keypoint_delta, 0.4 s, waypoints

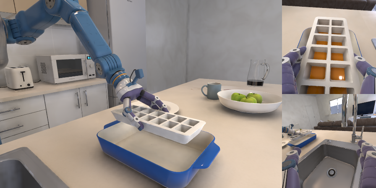R -534 77 168, 99 14 -10, -11 11 -99, 126, tips 0 -75 146, 12 74 147, -12 74 147. L 27 188 464, 59 62 -51, -65 0 -76, 92, tips 0 56 145, 12 -56 147, -12 -50 146. Camera 1196, -1 24 97, 100 3 0

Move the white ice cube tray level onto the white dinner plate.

R499500499501501501501502501i500500500 L492499618558502540497500544t500472500i500528499m500524498
